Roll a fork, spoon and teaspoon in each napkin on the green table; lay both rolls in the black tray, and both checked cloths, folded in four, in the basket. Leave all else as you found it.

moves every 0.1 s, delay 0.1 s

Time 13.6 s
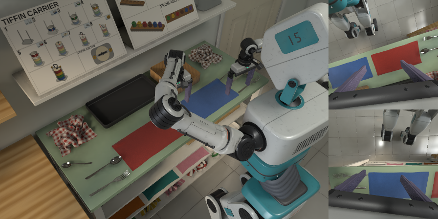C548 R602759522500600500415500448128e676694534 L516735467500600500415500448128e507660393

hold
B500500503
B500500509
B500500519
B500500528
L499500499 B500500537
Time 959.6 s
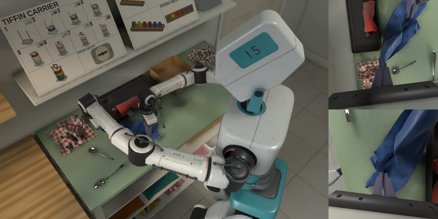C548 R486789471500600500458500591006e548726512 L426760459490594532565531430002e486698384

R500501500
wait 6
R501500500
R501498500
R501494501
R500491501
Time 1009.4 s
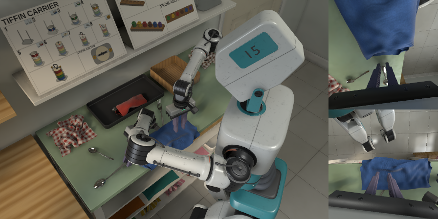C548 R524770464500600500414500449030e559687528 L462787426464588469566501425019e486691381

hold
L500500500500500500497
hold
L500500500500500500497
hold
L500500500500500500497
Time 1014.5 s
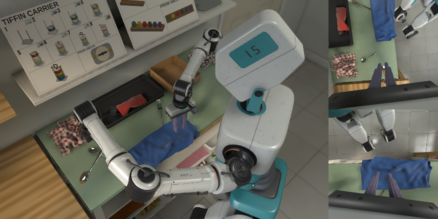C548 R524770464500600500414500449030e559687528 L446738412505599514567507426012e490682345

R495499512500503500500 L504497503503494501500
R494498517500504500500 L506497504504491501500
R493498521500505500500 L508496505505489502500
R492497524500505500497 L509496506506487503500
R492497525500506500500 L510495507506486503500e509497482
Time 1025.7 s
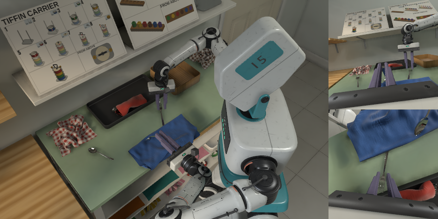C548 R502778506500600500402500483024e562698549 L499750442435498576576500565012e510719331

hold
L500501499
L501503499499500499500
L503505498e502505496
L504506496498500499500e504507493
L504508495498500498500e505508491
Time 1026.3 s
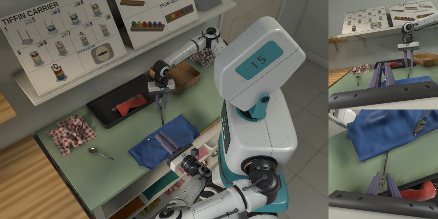C548 R502779506500600500402500483024e562698549 L499751441435499576576500565012e511720330

L505510494497500497500e505506491
L506512493496500496500e504503492
L507512493495500496500
L507513492494500495500
L506513492494500495496e504501491
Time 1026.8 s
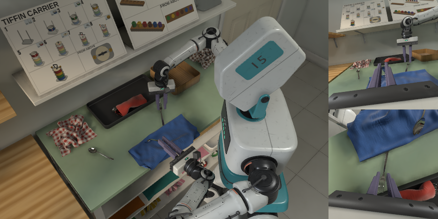C548 R502778506500600500402500483024e562698549 L502756438435508576576500565012e513723326

L506514492494500495508e507506488
L507515492494500494500e506504491
L507516493494500494500
L506516493493500494500
L505516493493500494500
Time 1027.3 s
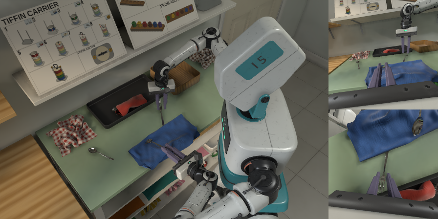C548 R502778506500600500402500483024e563698549 L506765433436523574576500565012e515724321

L505517494493500494500
L505517495493500494500
L505515496493500495500
L503511497495500496500
L502507498497500497500
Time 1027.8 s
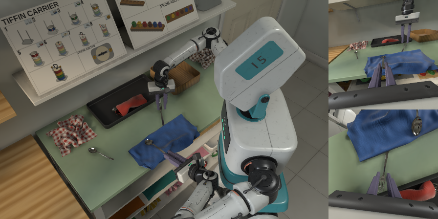C548 R502778506500600500402500483024e562698549 L509773430440539570576500565012e515722321

hold
L500501499
hold
hold
L500500500
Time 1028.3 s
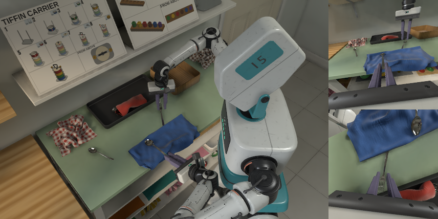C548 R502778506500600500402500483024e562698549 L509775429441542569576500565012e514721321

hold
R500501499 L501503500499500499500
R500503498 L501506499497500497500
R500506496 L501511498495500495500
R500508495500500500497 L502515498493500494500
R500509495 L502516498493500494500e494492509
R500509495 L502515498493500494500e494491509
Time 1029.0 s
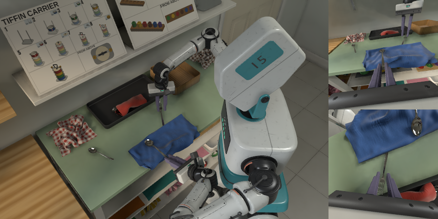C548 R502781504500600500402500483024e561699548 L510780429444550565576500565012e513719323

R499509497 L502513498494500495500e495492508
R499508498 L501511499495500496500
R500508499 L500511499496500496500
R501507500 L500509500496500496500
R500507500 L501507500496500497500
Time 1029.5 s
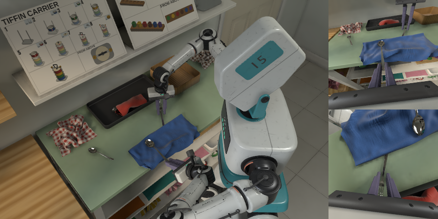C548 R502786503500600500402500483021e559700547 L510787428449562560576500565012e511716327

R500507500 L500506500497500498500
R500505500 L500505500498500498500
R500503500 L500503500
L500501500
hold
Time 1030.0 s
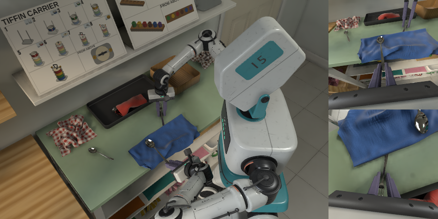C548 R502789503500600500402500483021e559700547 L511790428451566557576500565012e510715330

hold
R500500500500500500493 L500500500499500500510
L500500500499500500506
L500500500
hold
hold
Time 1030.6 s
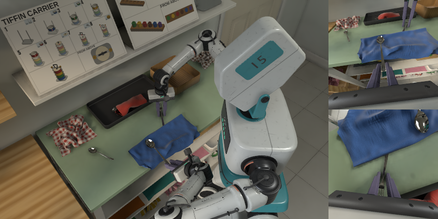C548 R502789503500600500402500483021e559701547 L511790428451567556576500565018e510714330

hold
R500500500500500500495 L500500500500500500508
hold
R500500500500500500497
hold
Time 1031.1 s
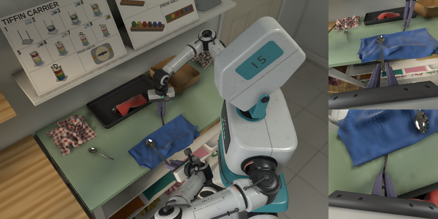C548 R502789503500600500402500483008e559701547 L511790428451567556576500565018e510714330

hold
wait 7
R499499500501500501500 L500497500
R499497501503500501500 L499493500
R500495501506500501500 L497487500
R500493502508500501500 L493483500500499499500
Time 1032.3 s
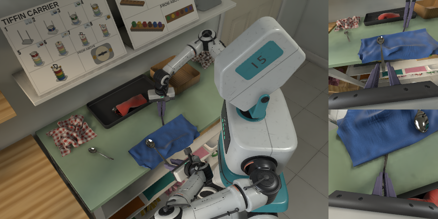C548 R502788503499600502402500483007e558700547 L510789428451567556576500565026e510713330

R499493504507500501500 L484480498499498498500
R499494507506500501500 L475479497498496498500
R499494509504499501500 L465479495497494497500
R498493509 L458480493496494496500
R498489506499498499500 L455481495496493496500
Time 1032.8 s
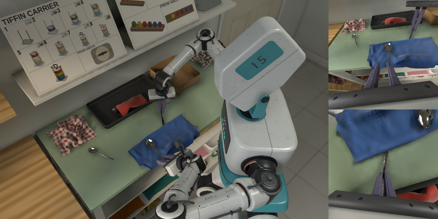C548 R501785506497599514402500482007e556699546 L499778426450570551572500570026e510699327

R499486501497497499500 L455485497496492495500
R498484490496495499500 L454492501495491494500
R497484477495493498500 L453497504495489493500
R494486465495491498500 L453500506495488493500
R493489457496489499500e475489485 L453502508495489492497
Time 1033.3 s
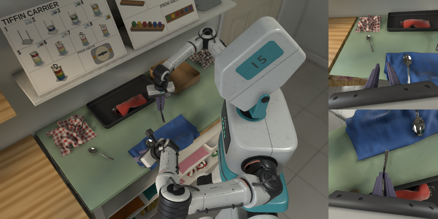C548 R500777502498600508403500474007e557697546 L474771426451579537559499580026e511684334

R493490452497489499500 L454503508495490492500
R493491451497489499500 L457503508495490493500
R495493451497489499500 L463505509496492495500
R497496453497489499500 L468508509498495496500
R499500454498490499500 L473510509498498497500
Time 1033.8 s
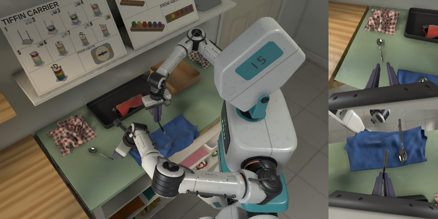C548 R496772477499600502411500455007e541692535 L450773431458588521544500590023e507687353

R502503455499490500500e474496472 L476511509499499498500
R503505457499491500500e477496473 L477511510499500499500
R504506459499491500500 L477511510499500499500
R504508464499493500500 L480511509499500499500
R503509470500495501500 L483511507499500499500
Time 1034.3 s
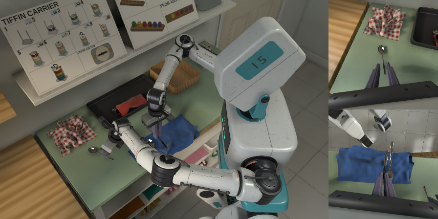C548 R497774452501600500421501439007e526691520 L437779437462591518542500591023e506699367

R503511478500497501500 L487510506
R504512485 L491510504
R503509492 L495507502
R501505495 L497504501
R501503498
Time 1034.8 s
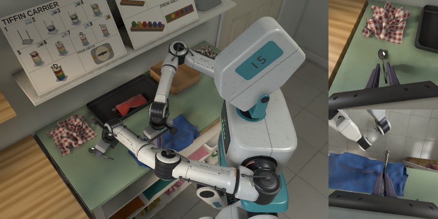C548 R499779441500600501424500435007e521693511 L430784440463592517542500591023e508707377

hold
hold
hold
hold
R500502500 L499501500
R500505499 L499502501500500500497
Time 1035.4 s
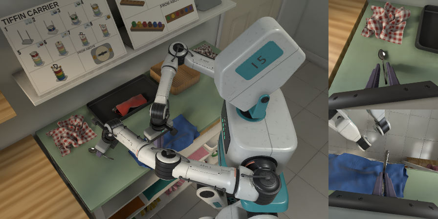C548 R499780441500600500424500435007e520694511 L430785440463591517542500591023e508708377

R501509499 L499504501
R501511499 L499505501
R501510499 L499505501
R501508499 L499505501
R500506500
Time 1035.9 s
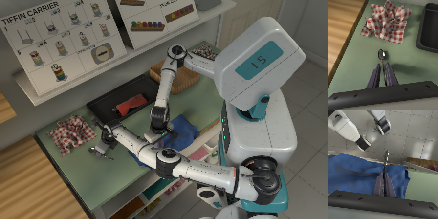C548 R500785440500600500424500435007e520696510 L429787440463591517542500591020e509710379

R500503500 L499502500
R500501500
hold
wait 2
R500500500500499500506 L500500500500500500493
hold
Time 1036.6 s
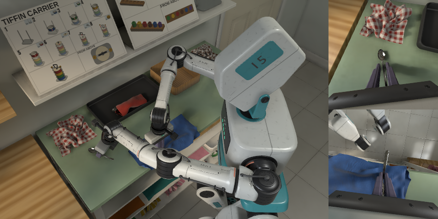C548 R500786440500600500424500435007e519697510 L429788440463591517542500591020e509711379

hold
hold
hold
L500500500500500500497
L500500500500500500495
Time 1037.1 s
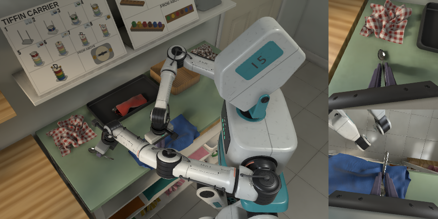C548 R500786440500600500424500434013e519697509 L429788440463591517542500591010e509711379

L500500500500500500497
R500500500500500500503 L500500500500500500497
hold
hold
L500500500500500500504
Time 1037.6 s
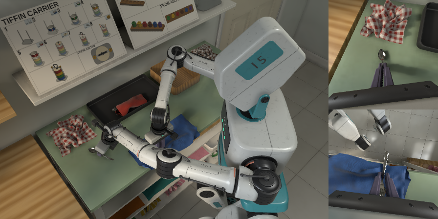C548 R500786440500600500424500435016e519697510 L429788440463591517542500591005e509711379

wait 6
R500499500 L500498500
R500497500 L500495500
R500494500 L501490499
R500493500 L503486499
R500491500 L506485499e496484489
R500488501 L510484499500501500500e496481487
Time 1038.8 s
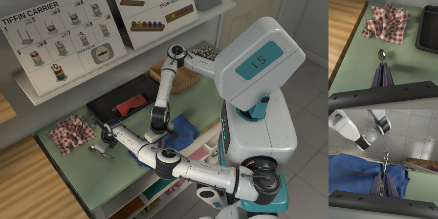C548 R500784440500600500424500435016e520696510 L430784440463591517542500591005e508708377

R501487503 L517484499500503499500e497479480
R501487506500500499503 L524484499500504499500e497477477
R501487510 L528484499500505499500
R503488514500500500505 L531486499500506499500
R503489519 L533488501500506499500
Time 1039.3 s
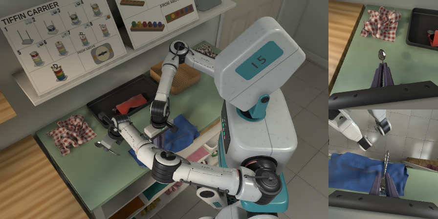C548 R500777443500600500424500435016e522693513 L440775439464591519547500588005e506696367

R503489523500500500509e515492521 L535491502500507500500e502481483
R504489526 L539496503500508500500e503483485
R505490527500501500503 L542499504500508499500e503486487
R504491528 L543501504500508499500
R503491528500500500504 L542501504500509499500
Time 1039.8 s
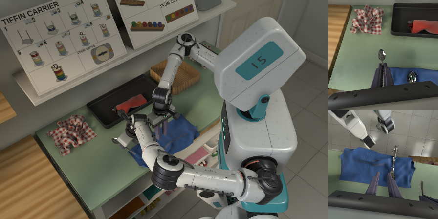C548 R502771456500600500424499435028e530690524 L461771440467591524559500581005e507686357

R503492528 L542502505500509499500
R502492528501500499503 L540501505500508500500e503491498
R501494529 L536503505499507500500e503491502
R500496529501500500504 L531506505499506499500e501496504
R500497529 L526508505500505499500
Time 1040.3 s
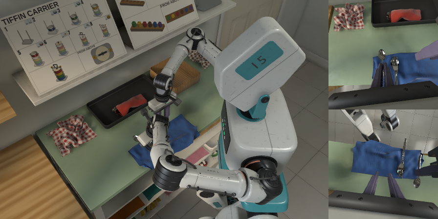C548 R504767471500600500424500435035e542690536 L483772443470591529571501571005e509681354

R500497529500500500503 L522509505500504500500
R499497528 L518509504500503500500
R499497526 L515510503500502499500
R499498521 L510511502
R499498517 L505510501500501500500
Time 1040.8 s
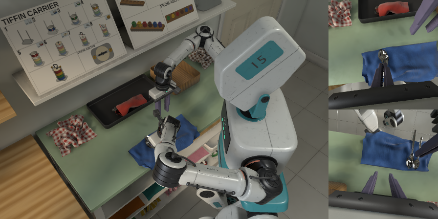C548 R504765487500600499424499435042e553693544 L494777445473591531575500566005e508682357

R499499512 L502508500
R499499508501500500503 L501506499
hold
R500500501500500500500
hold
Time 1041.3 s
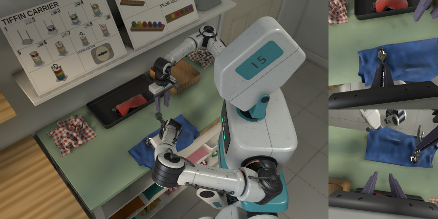C548 R503764493500600500424500435042e557694546 L496781445474591531576500565005e508685358

hold
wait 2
L499501500
L499502500
L500503500
L501504501
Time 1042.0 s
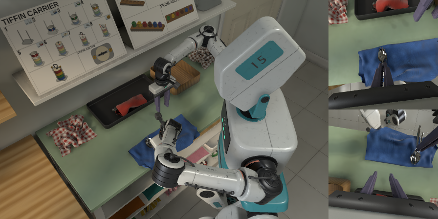C548 R503764493500600500424500435045e557694546 L495781445474591531576500565005e508685358

L501505501
L501505500
L500504500
L500502500
hold
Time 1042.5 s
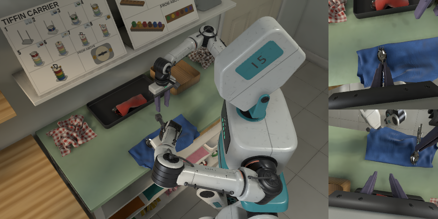C548 R503764493500600500424500435045e557694546 L496783445474591531576500565005e507686358

hold
hold
L500500500
L500500500500500500510
L500500500500500500508
hold
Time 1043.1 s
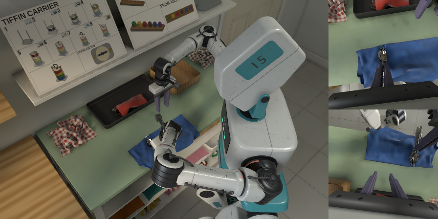C548 R503764493500600500424500435045e557694546 L496783445474591531576500565005e507686358

hold
hold
hold
hold
L499500499
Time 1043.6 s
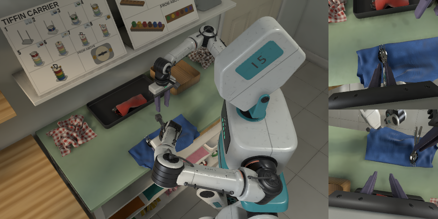C548 R503764493500600500424500435045e557694546 L496783445474591531576500565013e507686358

hold
L499500499
hold
hold
L500499500
hold
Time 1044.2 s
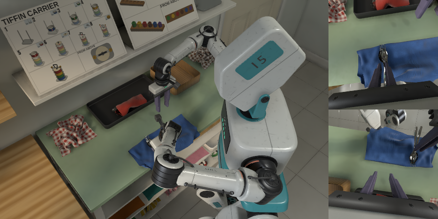C548 R503764493500600500424500435045e557694546 L495783445474591531576500565013e507686358

L500500500
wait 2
L500498499
L501495499
L502492499
L502491498500500500503
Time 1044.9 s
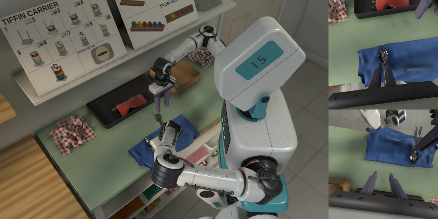C548 R503764493500600500424500435045e557694546 L495782445474591531576500565013e507686358

L501488495501500501500e503490493
L499485493502500502508e504488488
Re500497499 L497482490504500503500e504489481
L495480488505500504503
L495483489504500503500
